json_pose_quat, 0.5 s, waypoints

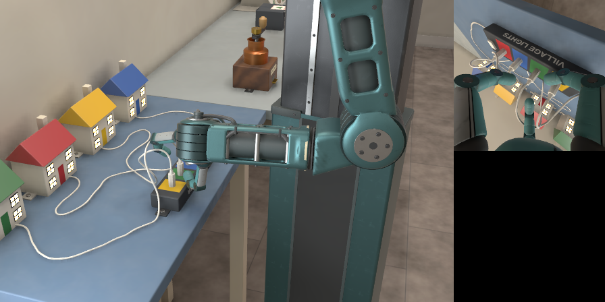R -14 -284 70, -34 -62 -70, 94 -20 -28, 52, tips 0 -33 138, 30 17 137, -30 17 138. Base. Camera 766 247 606, -77 -42 -48, -48 88 0
{"arm": {"position": [-0.014, -0.284, 0.070], "rotation": [0.127, 0.684, 0.620, -0.363], "gripper": 0.052, "thumb": [0.000, -0.033, 0.138], "index": [0.030, 0.017, 0.137], "middle": [-0.030, 0.017, 0.138]}, "base": [0.000, 0.000, 0.000]}

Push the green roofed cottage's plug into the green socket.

{"arm": {"position": [0.004, -0.250, 0.171], "rotation": [0.106, 0.703, 0.636, -0.301], "gripper": 0.050, "thumb": [0.000, -0.034, 0.138], "index": [0.029, 0.016, 0.137], "middle": [-0.029, 0.016, 0.138]}, "base": [0.000, 0.000, -0.001]}
